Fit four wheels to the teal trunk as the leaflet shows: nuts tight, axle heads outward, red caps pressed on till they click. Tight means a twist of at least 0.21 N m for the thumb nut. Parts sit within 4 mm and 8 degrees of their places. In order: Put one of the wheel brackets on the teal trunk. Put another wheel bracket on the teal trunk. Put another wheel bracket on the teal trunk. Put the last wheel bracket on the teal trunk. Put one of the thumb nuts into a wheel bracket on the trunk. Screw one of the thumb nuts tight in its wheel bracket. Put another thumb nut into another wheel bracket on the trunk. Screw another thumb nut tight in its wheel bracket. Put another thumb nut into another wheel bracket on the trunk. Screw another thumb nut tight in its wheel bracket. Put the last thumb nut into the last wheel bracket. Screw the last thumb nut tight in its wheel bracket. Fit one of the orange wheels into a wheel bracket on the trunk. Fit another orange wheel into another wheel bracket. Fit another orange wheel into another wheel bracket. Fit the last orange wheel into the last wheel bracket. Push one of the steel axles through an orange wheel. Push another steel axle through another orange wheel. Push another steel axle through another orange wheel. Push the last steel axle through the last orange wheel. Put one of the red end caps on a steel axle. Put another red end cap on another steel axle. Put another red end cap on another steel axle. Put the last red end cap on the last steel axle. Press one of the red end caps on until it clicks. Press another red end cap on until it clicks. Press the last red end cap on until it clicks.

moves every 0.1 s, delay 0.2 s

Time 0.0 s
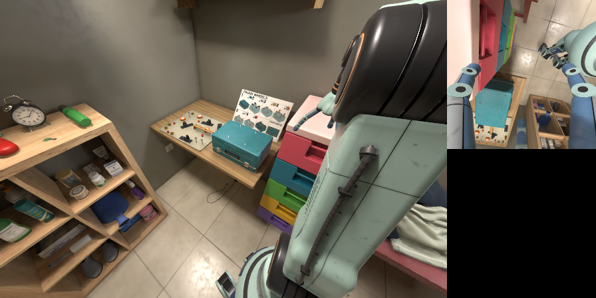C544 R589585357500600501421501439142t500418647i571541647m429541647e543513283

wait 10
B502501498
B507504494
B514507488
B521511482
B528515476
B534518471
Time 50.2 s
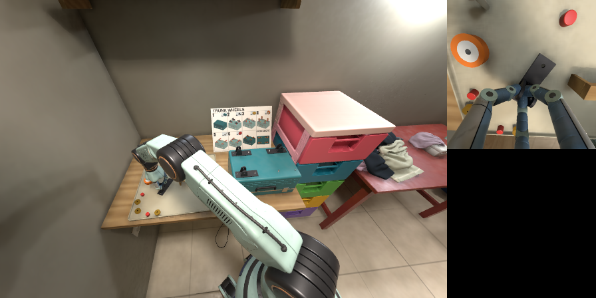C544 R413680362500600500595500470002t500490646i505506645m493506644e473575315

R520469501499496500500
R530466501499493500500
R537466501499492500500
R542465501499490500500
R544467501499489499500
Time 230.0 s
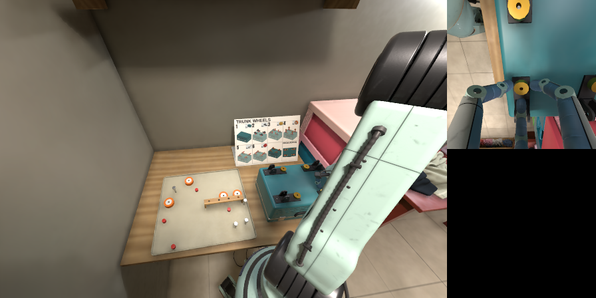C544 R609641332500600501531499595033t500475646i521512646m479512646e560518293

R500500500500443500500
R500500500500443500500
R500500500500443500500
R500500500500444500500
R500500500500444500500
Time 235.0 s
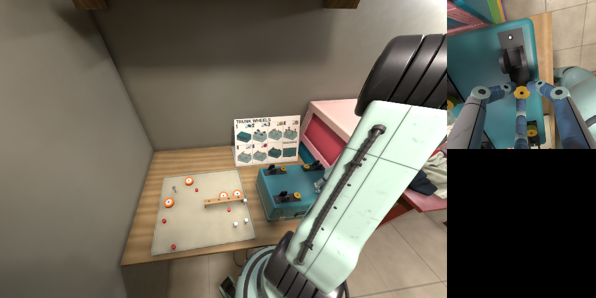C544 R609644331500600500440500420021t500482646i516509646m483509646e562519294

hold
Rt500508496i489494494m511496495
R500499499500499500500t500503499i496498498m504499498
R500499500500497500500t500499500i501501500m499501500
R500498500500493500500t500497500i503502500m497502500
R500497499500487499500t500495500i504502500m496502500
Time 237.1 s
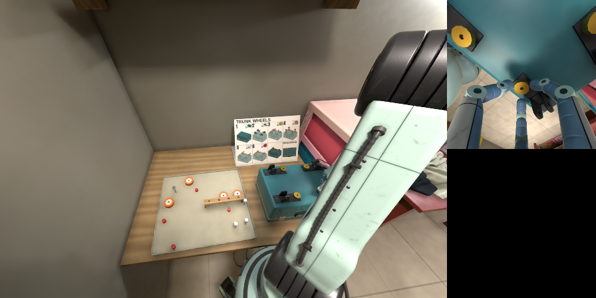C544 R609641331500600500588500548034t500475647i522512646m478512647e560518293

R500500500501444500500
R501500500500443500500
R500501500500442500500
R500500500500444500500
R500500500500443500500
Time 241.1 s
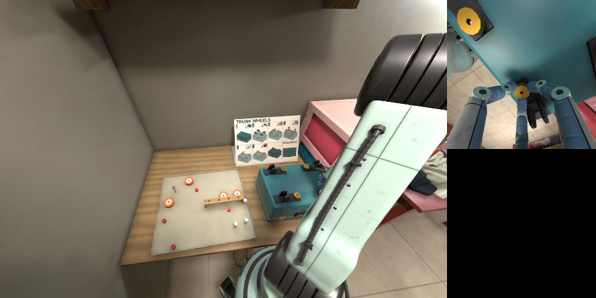C544 R609644331500600500587500550021t500482646i516510646m484510646e561519294

R500500500500553500500
R500500500500552500500
R500500500500552500500
R500500500500552500500
R500500499499553499500
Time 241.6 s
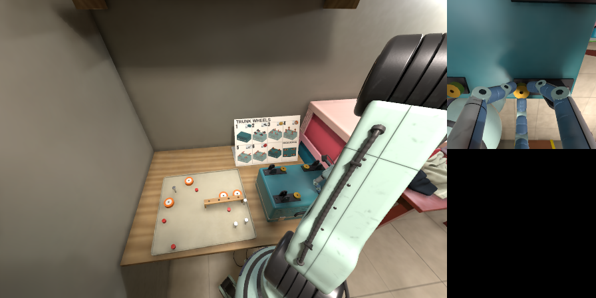C544 R609644331500600500589500454021t500482646i516510646m484510646e561519294

R500500500499552499500
R500500500500552500500
R500500500500552500500
R500500500500551500500
R500500500500553499500
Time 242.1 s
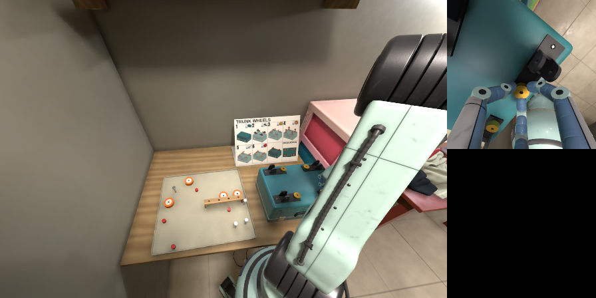C544 R609644331500600500509500400021t500482646i516510646m484509646e561519295

R500500500499549499500
R500500500499529500500
R500500500500509500500
hold
R500500500500500500500i488492493m512490493
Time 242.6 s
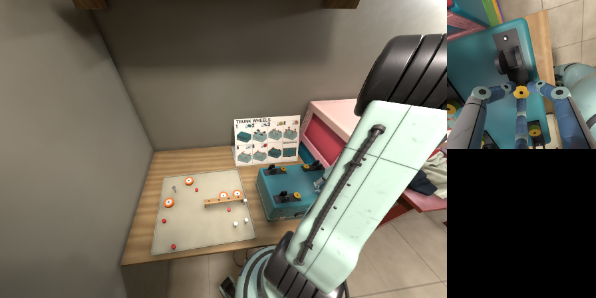C544 R609644331500600499438499421021t500482646i516510646m483509646e561519295

Rt500509496i491494495m509492495
R500500500500499500500t500503499i497498499m503497499
R500500500500497500500t500499500i501501500m499501500
R500499500500494500500t500497500i503502500m497502500
R500497500500488500500t500495500i504502500m496502500
R500495500500470500500
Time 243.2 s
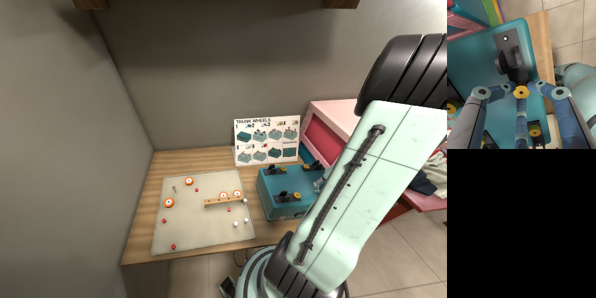C544 R609644331500600500439500421023t500481647i517510646m483510646e561519295

R500495500500453501500t500497500m498501500
R500496500500446501500
R501498500501444500500t500499500i501500500
R500499500501443500500
R500500500500443500500m499501500
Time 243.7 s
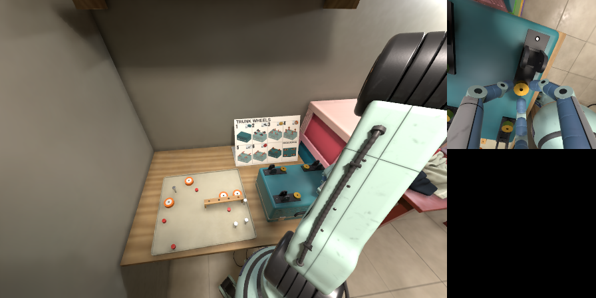C544 R609642331500600499500499400032t500476647i521512646m479512646e560518293

R500500500500443500500
R500500500500443501500
R500500500500443501500
R500500500500443500500
R500500500500442500500
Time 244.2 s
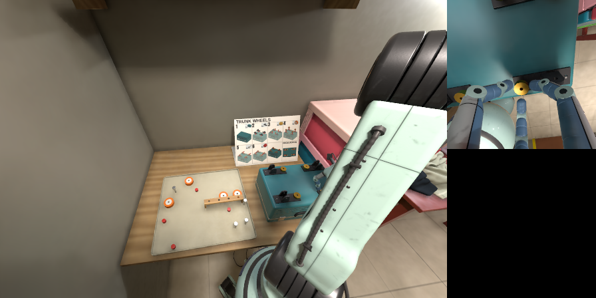C544 R609642331500600500588500453033t500475647i521512646m478513646e560518293

R500500500500443501500
R500500500500444501500
R500500500501443500500
R500500500501443500500
R500500500500443500500
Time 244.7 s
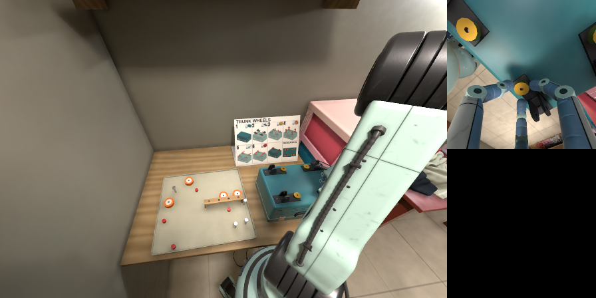C544 R609642331500600500582500557034t500475647i521512646m478513646e560518293

R501500501500443500500
R501500500500443501500
R500500500500444500500m499501501
R500501500500443500500
R500500500500443500500
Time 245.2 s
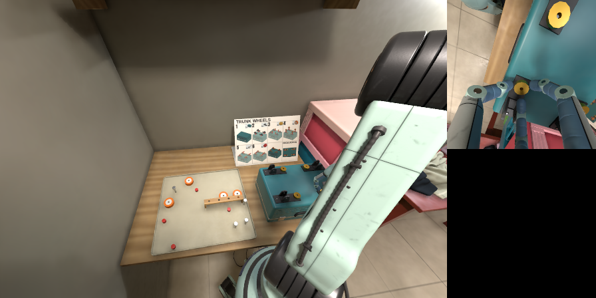C544 R609641331500600501499499600033t500475647i521512646m479512646e560518293

R500500500500443500500
R500500500500443500500
R500500500500444500500
R500501500500443500500
R500502500500447500500
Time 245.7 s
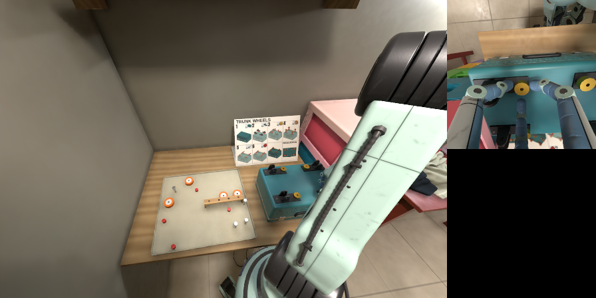C544 R609642331500600500406500535034t500475647i521512646m478513647e560518293

R500502500500467500500
R500501500500489500500
hold
hold
R500502500t500505500i497498501m505497500
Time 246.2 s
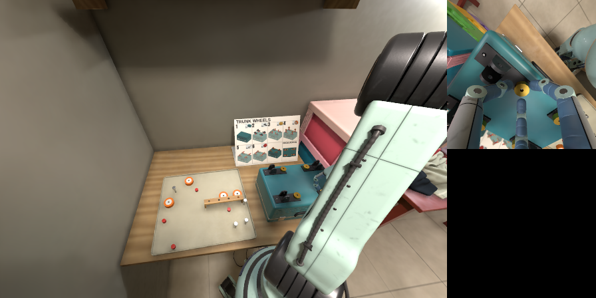C544 R609642331500600500407500463034t500475647i521512646m478513647e560518294

R499504500
R499504500t500505500i496498500m505497500
R500503500t500505500i495497500m505497500
R500503499500502500500t500500499i495497500m505497500
R500502499500504500500t500502499i497499499m503498499
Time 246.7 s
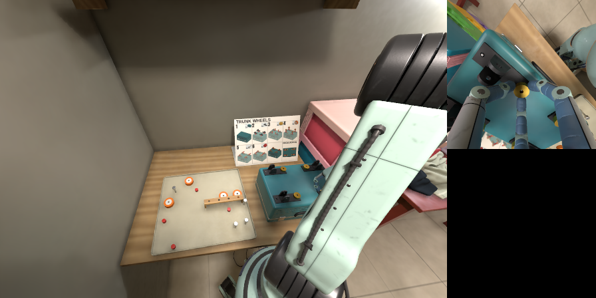C544 R609644331500600500407500464025t500480647i518510647m482510647e561519294

R500502500500510500500t500507497i492496496m509495495
R500501500500518500500t500512495i487494492m514492491
R500501500500532500500t500513495i485493492m516490491
R500501500500545500500
R500500500500551500500t500511495
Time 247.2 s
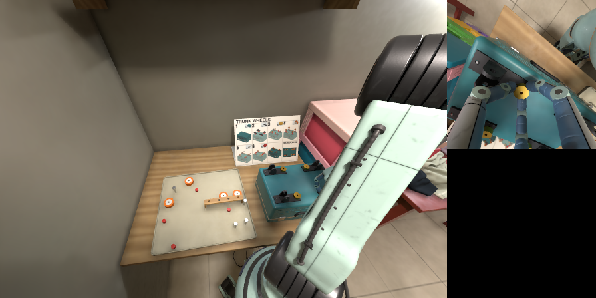C544 R609644331500600500401500486021t500481646i517508646m484510647e561519295

R500500500500552500500m515490492
R500500500500552500500
R500500500500553500500
R500500500500552499500i485495492
R500500500499552499500
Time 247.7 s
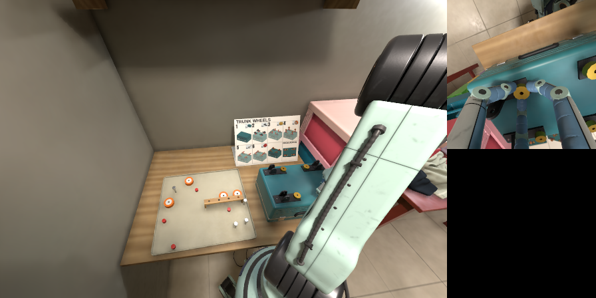C544 R609644331500600500432500574021t500482646i517508646m484510647e561519294

R500500501500551500500m514489491
R501500500500552500500
R501500500500552500500
R501500500500552500500
R501500500500553500500
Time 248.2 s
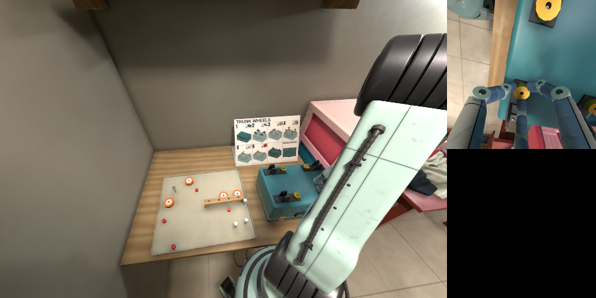C544 R609644331501600500515500599021t500482646i517509646m484510646e561519295

R501500500500552500500
R501500500500552499500
R501500500500552499500i484496493m514489492
R500499499500552500500
R500500499500552500500
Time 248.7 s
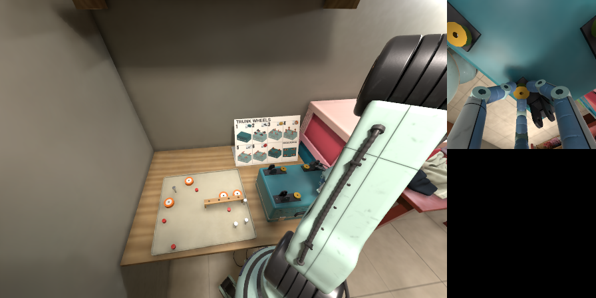C544 R609645331501600500595499532021t500482646i517508646m484509646e561519295

R501500499500553500500
R500499499499552500500
R500500499499551499500
R500500499500552499500
R500500499500553500500
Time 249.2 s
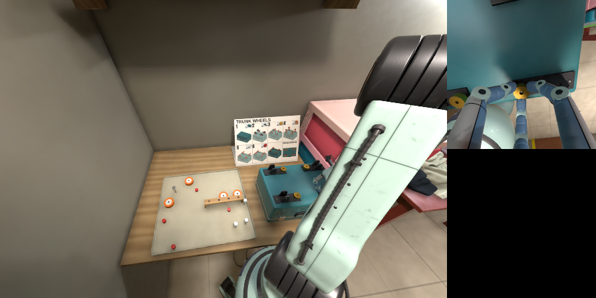C544 R609645331500600499578500437021t500482646i516508646m483509646e562519295

R500500499500552500500
R500500499500552500500
R499499499500552500500
R499500499499553500500
R499500500500549500500
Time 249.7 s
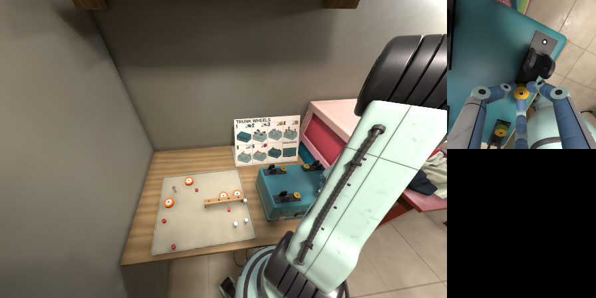C544 R609645331500600500500500400021t500482646i516509646m483509647e562519295

R499499500500530500500
hold
hold
hold
R499500500500499500500t500506498i492498497m508495496
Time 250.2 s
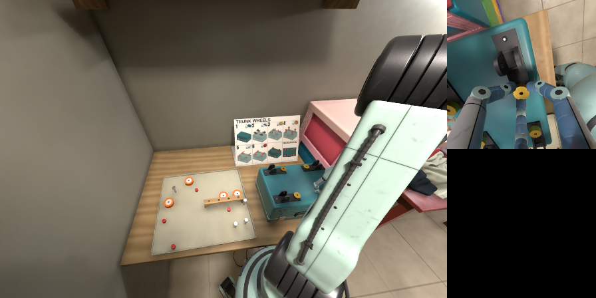C544 R609645331500600500438500422021t500482646i516509646m483509647e562519295

R499499500500497500500t500501500i499500500m501500500
R499498500500493500500t500498500i502501500m498501500
R499497500500487500500t500496500i503502500m496502500
R499495500500471500500t500496499i503502499
R499494500500454500500m497502500
R500496500500447500500i502501500
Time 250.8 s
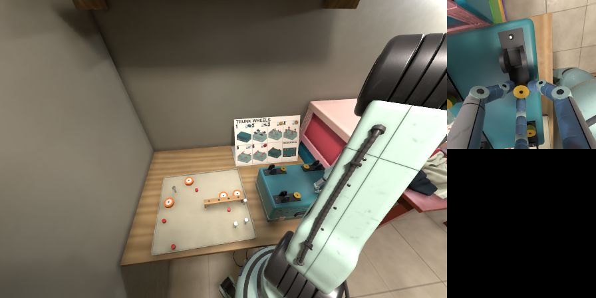C544 R609644331500600500446500416026t500479647i518510647m481510647e561519294

R500498500500446501500i502501501
R500499500500446501500t500499501
R500500500501447500500
R500500500501446500500
R500500500500446501500
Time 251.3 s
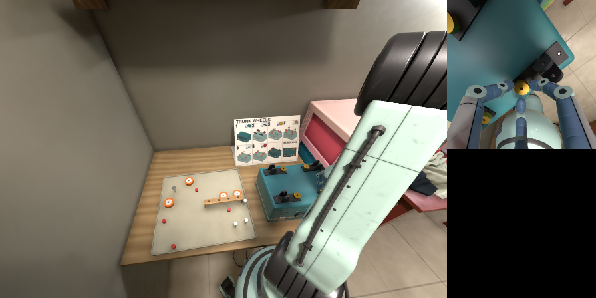C544 R608642331500600500548500412033t500476646i521512647m478512647e560518293

R501500500500447501500
R501500500500446500500
R500500500500445500500
R499500500500446501500
R500500500501446501500
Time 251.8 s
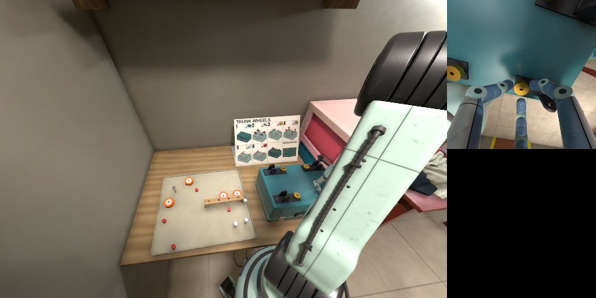C544 R609642331500600500600500495033t500475647i521512647m478512647e560518293

R500500500501446500500
R500500500500447500500
R500500500500446500500
R500500500500445500500
R500500500500446500500m500501500
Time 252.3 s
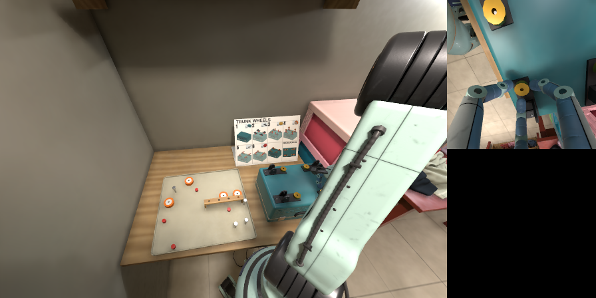C544 R608642331500600500555500584033t500475647i521512647m479511647e560518293

R500500500500446500500
R500500500500446501500
R500500500500445501500
R500500500500446500500
R500500500500446500500
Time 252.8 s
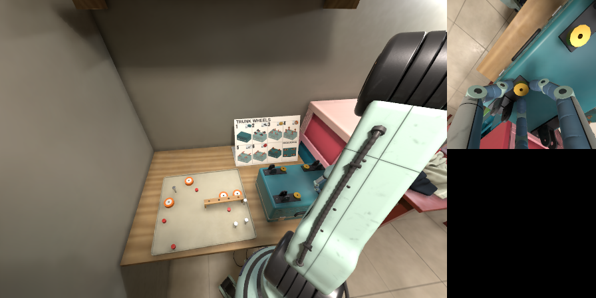C544 R608642331500600500465500594033t500475647i521512647m479512647e560518293

R500500500500446500500
R500501500501447500500
R500502500501450500500
R500502500500469500500
R500501500500489500500
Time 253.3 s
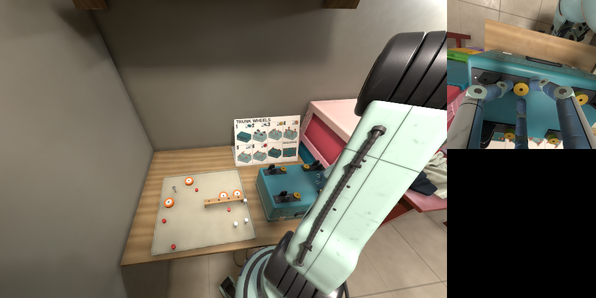C544 R608642331500600500400500509033t500475647i521512647m479512647e560518293

hold
R500500500500500500500
Rt500506500i495497500m505497500
R501502500
R501503500t500506500
R501503500t500506500i495497500m505497500
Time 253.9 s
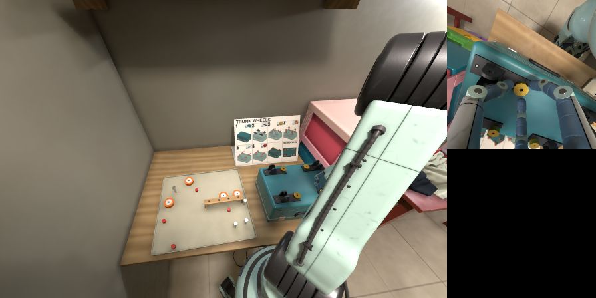C544 R608643331500600500400500490032t500476647i520512647m479512647e560518294

R500503500t500503498i496498498m503498498
R500503500500502500500t500507496i490495495m509494495
R500503500500504500500t500511494i485492491m515491491
R500503501500510500500i484491491m516491491
R500502501500519500500t500511495i484492492
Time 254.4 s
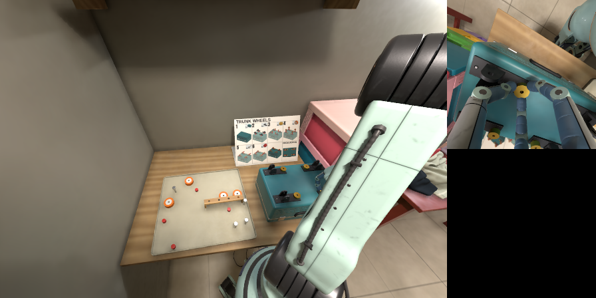C544 R609644331500600500400500491023t500481647i517510647m483510647e561519294

R500502500500533500500i484493492m515491492
R500502500500547500500i483494492
R500501501499553500500m514490493
R500501501499554500500
R500502501500554500500
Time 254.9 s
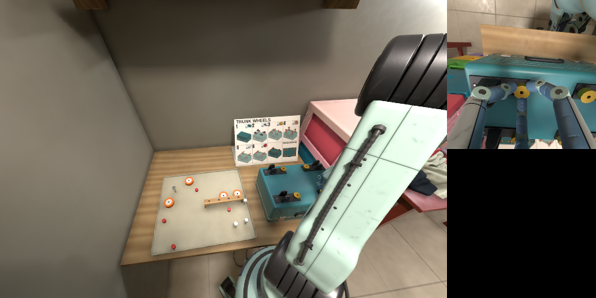C544 R609644331500600500409500540021t500482646i517508646m484510646e561519294

R500502501500555500500
R501501501500555500500
R501501501500555500500i483495492
R501502501500554500500
R501502500500555500500
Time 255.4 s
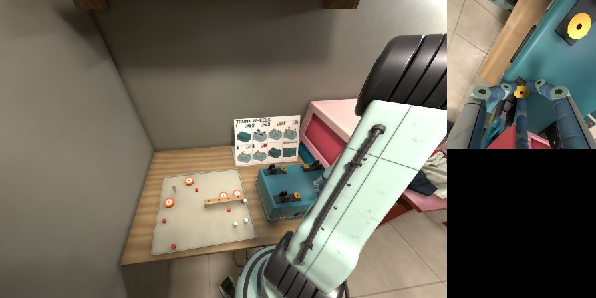C544 R609644331500600500487500599021t500482646i517508646m484510646e562519295

R501501500500555500500
R501501500500555500500
R501502500500555500500
R501501500500555500500i482496492m514490492
R501501500499554500500
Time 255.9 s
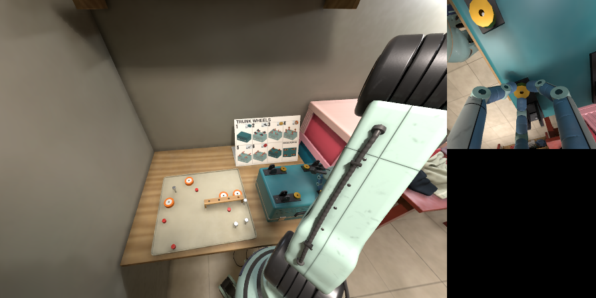C544 R609644331500600501578500562021t500482646i517508646m484510646e561519294

R501501500499555500500
R501501500500555500500
R501501499500552500500i481498492m513488493
R501501499500532500500i480500492m511486493
R501501500500511500500m508484493
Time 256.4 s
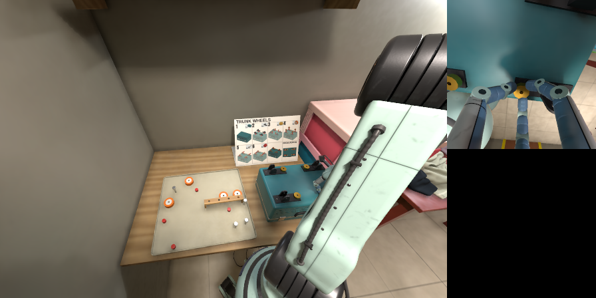C544 R609644332500600500594500465021t500482646i518506646m485512646e561519295

hold
R500500500500499500500m507483493
hold
Rm506482493
hold
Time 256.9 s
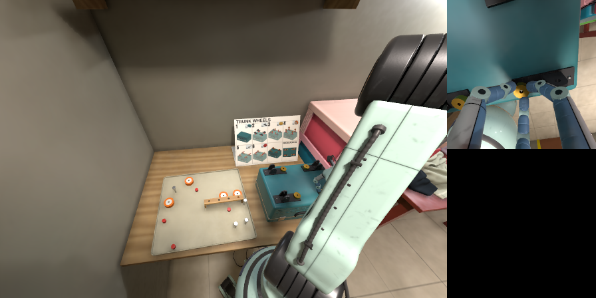C544 R609644331500600500580500440021t500481646i516509646m487513646e562519294

hold
R500500500500500500500t500508497i489497495m506493496
R500500500500498500500t500501499i498499499m501498499
R500499500500495500500t500498500i502501500m499501500
R500498500500489500500t500496500i503502500m497501500
R500496501500472500500t500496500i503502500m496502500
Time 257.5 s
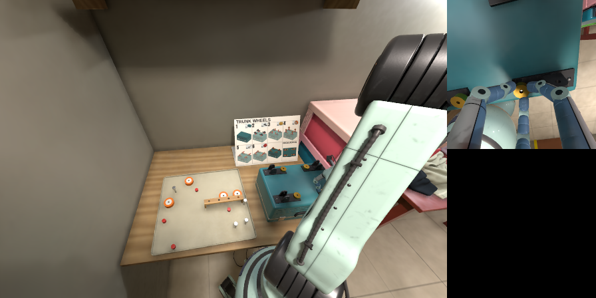C544 R609644331500600500582501443022t500481646i516510646m487513646e561519294

R500494501500455500500m497501500
R500496500500448500500i503501500m496500500
R500499500500447500500m496499501
R500501500500447500500m496498501
R500502500500450500500t500499500
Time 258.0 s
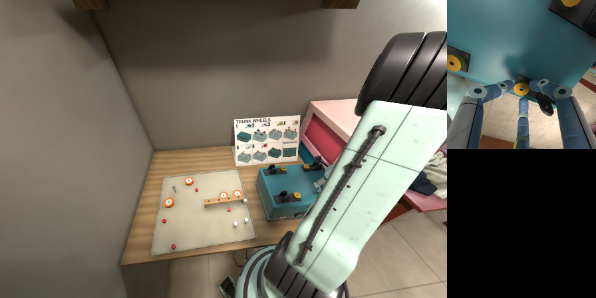C544 R609642331500600500599500511031t500476646i520512646m482514646e560518294

R500501500500470500500
R500501500500490500500
hold
R500500500
Rt500505500i496498500m504497500
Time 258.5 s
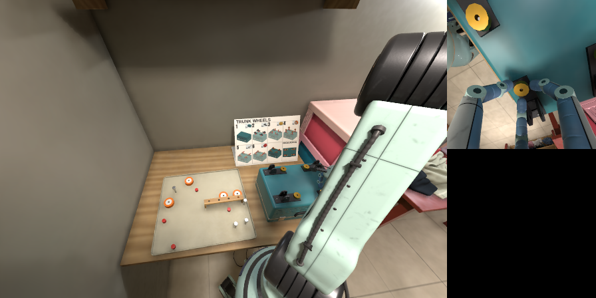C544 R609643331500600500577500564033t500475646i521512646m479513647e561518294

R500502500
R500504500t500505500i496498500m505497500
R500504500t500505500i496498500m505497500
R500503500t500499500i496498500m505497500
Rt500505497i493496497m507496496
R500502500t500515492i482489489m519489488
